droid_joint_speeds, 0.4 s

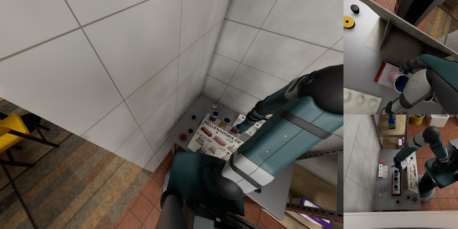R joints 26 28 123 29 -165, 432 -210 235, 45 -40 -80, -60 53 -60, 93, tips 15 -6 124, 24 100 126, 7 102 125. Torso joints 755. Base. Camera 5 189 931, 49 12 -86, 24 -97 0

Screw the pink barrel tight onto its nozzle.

[-0.09, 0.06, -0.11, 0.06, 1.95, 0.05, 0.000, 0.000, 0.000, 0.000, 0.000, 0.000, -0.002, -0.003, -0.001, 0.000, 0.000, 0.000, 0.000]
